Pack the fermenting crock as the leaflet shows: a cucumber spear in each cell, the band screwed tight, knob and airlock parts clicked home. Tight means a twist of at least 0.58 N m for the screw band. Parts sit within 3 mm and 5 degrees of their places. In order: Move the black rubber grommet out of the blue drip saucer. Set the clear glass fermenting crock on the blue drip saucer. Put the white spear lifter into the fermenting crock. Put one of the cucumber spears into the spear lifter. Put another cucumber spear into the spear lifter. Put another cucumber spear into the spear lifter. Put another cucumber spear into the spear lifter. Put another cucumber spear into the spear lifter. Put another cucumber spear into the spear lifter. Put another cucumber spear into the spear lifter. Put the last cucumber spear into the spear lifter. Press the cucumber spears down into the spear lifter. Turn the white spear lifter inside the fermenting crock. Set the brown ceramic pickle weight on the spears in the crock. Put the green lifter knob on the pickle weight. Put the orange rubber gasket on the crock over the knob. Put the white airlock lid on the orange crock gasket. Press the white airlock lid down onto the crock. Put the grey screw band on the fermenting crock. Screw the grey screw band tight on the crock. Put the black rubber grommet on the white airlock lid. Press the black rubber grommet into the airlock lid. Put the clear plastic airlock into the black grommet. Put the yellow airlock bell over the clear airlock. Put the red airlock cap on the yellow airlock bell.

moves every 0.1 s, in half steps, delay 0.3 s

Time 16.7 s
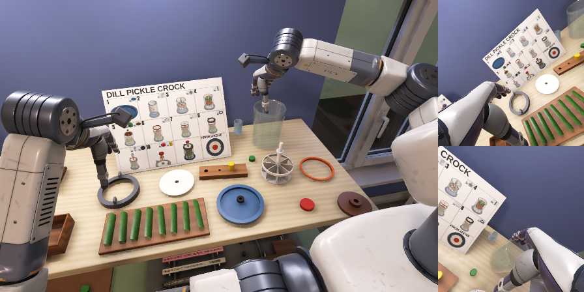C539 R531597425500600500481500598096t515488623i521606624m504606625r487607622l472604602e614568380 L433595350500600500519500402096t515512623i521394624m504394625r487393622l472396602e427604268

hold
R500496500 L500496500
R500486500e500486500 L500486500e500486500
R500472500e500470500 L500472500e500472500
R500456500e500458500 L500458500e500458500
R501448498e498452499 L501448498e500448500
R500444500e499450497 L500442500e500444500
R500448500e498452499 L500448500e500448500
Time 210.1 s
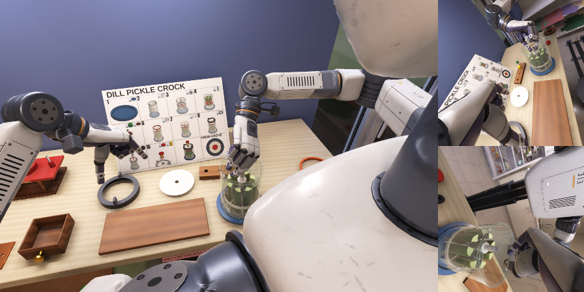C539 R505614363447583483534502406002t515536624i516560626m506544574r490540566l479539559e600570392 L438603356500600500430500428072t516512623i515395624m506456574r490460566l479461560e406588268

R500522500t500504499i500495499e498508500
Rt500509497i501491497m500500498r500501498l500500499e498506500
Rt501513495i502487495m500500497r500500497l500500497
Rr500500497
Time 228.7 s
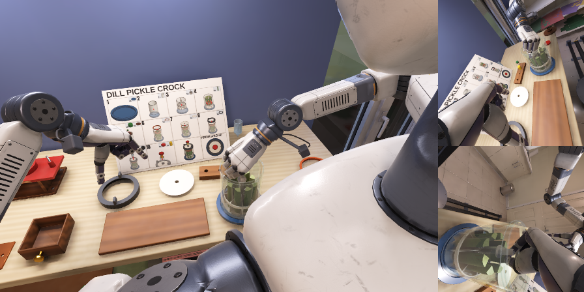C539 R505625369456585529444500417000t515542624i517552625m507545563r490543556l478542551e616562389 L438603356500600500430500428072t516512623i515395624m506456574r490460566l479461560e406588268

R500478500
R500488500
hold
hold
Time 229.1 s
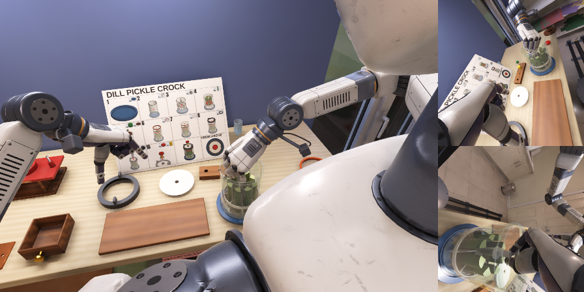C539 R505622368457585531444501417000t515542624i517552625m507545563r490543556l478542551e615559389 L438603356500600500430500428072t516512623i515395624m506456574r490460566l479461560e406588268

hold
hold
hold
hold
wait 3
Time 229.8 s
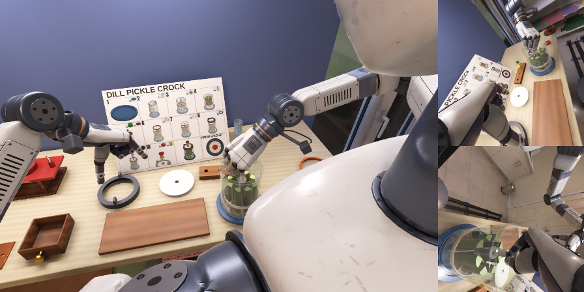C539 R505621368457585531444502417000t515542624i517552625m507545563r490543556l478542551e615558388 L438603356500600500430500428072t516512623i515395624m506456574r490460566l479461560e406588268

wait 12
R501500504502520500500e502488499
R502502507503540503500e509504498
R504504507505552503500e515546499
R504504509507560506500e510590500 Le501504502
R507502514509568506500e494596501
R506500516509572506500e474578504 Le500496500
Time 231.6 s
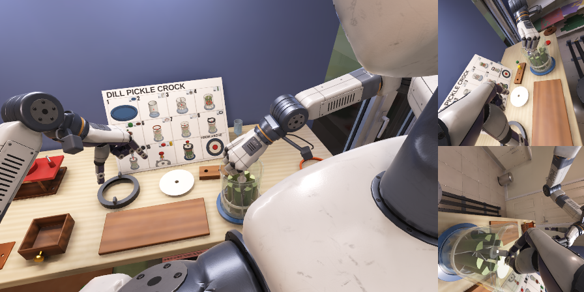C539 R506621369462584539431502428000t515542624i517552625m507545563r490543556l478542551e616557388 L438603356500600500430500428072t516512623i515395624m506456574r490460566l479461560e406588268

R507502514509572504500
R506504510509558504500
R503512503506532501500
R502516500
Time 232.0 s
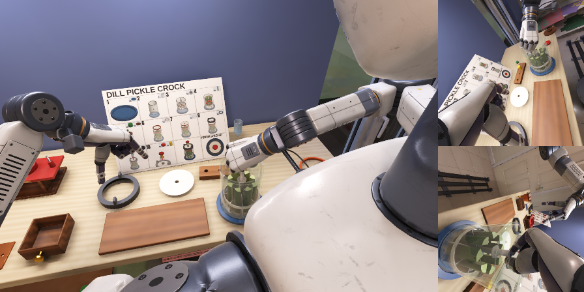C539 R508622373481581556406502465000t515542624i517552625m507545563r490543556l478542551e615574388 L438603356500600500430500428072t516512623i515395624m506456574r490460566l479461560e406589268

R500516500
R500512500
R500508500
R502504500500500502500
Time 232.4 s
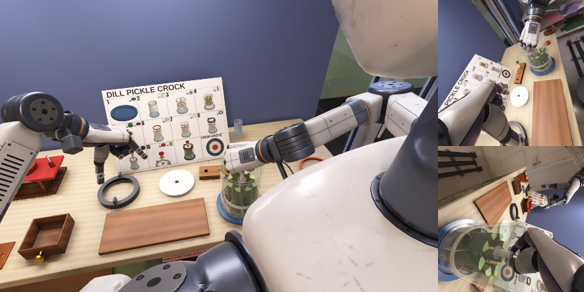C539 R509624374492579561401502485000t515542624i517552625m507545563r490543556l478542551e609580389 L438603356500600500430500428072t516512623i515395624m506456574r490460566l479461560e406588268

R506502501499500504500
R508502502499498506500
R510502502499494506500
R508502502497488505500
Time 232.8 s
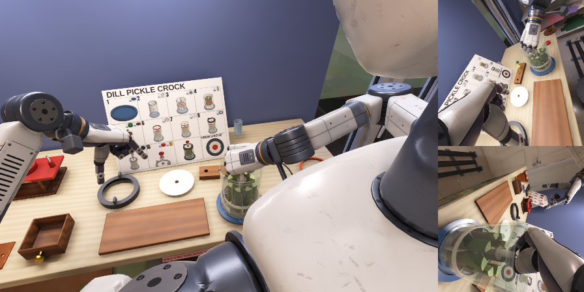C539 R509625374492579561401501485000t515542624i517552625m507545563r490543556l478542551e609581389 L438603356500600501430500428072t516512623i515395624m506456574r490460566l479461560e406588268

R506502501497480503500
R506502501500476500500
R506502501500474500500
R504502499500474500500
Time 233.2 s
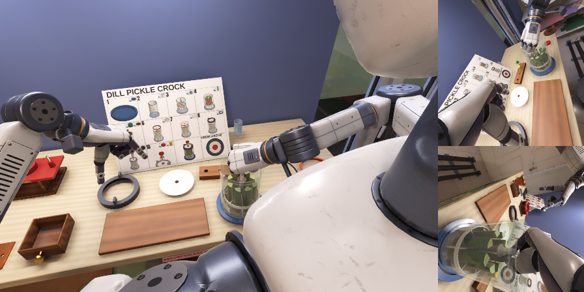C539 R510625374485579559402497479000t515542624i517552625m507545563r490543556l478542551e614582388 L438603356500600501430500428072t516512623i515395624m506456574r490460566l479461560e406588268

R504504501500472500500
R504504501500478498500
R502502500
R496502499501496496500
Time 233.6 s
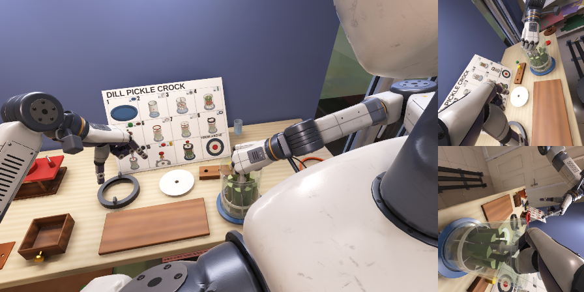C539 R511625373475579556407497463000t515542624i517552625m507545563r490543556l478542551e621578386 L438603356500600501430500428072t516512623i515395624m506456574r490460566l479461560e406588268

R493504496504498493500
R493500496504500493500
R497494497
R498486500
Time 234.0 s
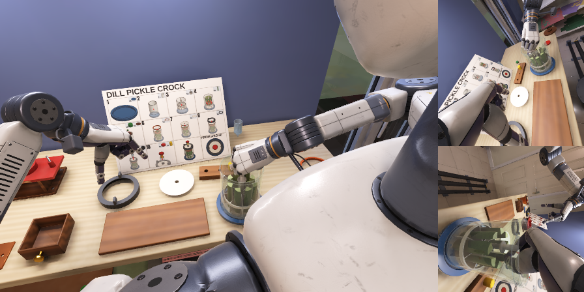C539 R510625373472579555410499455000t515542624i517552625m507545563r490543556l478542551e622576386 L438603356500600500430500428072t516512623i515395624m506456574r490460566l479461560e406588268

R500476500e495474503
R500478498e495474503
R500486500e500488500
hold
